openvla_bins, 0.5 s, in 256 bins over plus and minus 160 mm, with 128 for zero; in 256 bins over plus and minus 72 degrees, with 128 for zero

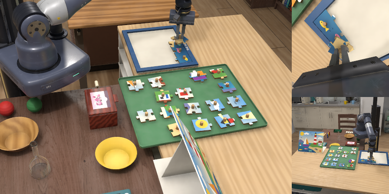R 158 -285 1732, -4 75 66, -99 -10 6, 11. Base. Camera 1011, 3 -75 -66

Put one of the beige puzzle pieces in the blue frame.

108 98 184 127 151 149 1 128 128 128
